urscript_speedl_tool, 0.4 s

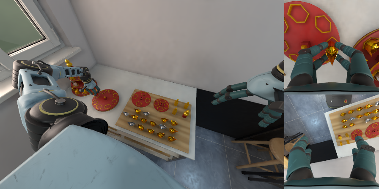R 318 273 157, 0 100 0, -81 0 59, 112, tips 19 -66 131, 19 66 131, -19 66 131, -19 -66 131. L -400 625 506, 1 100 -1, -93 1 36, 15, tips 19 15 131, 19 -16 131, -19 -15 131, -19 16 131. Base. Head 36 52. Camera 1455, 0 79 61, 100 0 0

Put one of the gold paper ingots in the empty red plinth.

speedl(in_tool([0.000, 0.000, 0.000, 0.00, 0.00, 0.00]), a=5) # right
rq_move(0) # right
set_thumb([0.000, 0.000, 0.000]) # right
set_index([0.000, 0.000, 0.000]) # right
set_middle([0.000, 0.000, 0.000]) # right
set_ring([0.000, 0.000, 0.000]) # right
speedl(in_tool([0.000, 0.001, 0.010, 0.00, 0.00, 0.00]), a=5) # left
rq_move(223) # left
set_thumb([0.000, 0.000, 0.000]) # left
set_index([0.000, 0.000, 0.000]) # left
set_middle([0.000, 0.000, 0.000]) # left
set_ring([0.000, 0.000, 0.000]) # left
set_base([0.000, 0.000, 0.000])
set_head([0.00, 0.00])
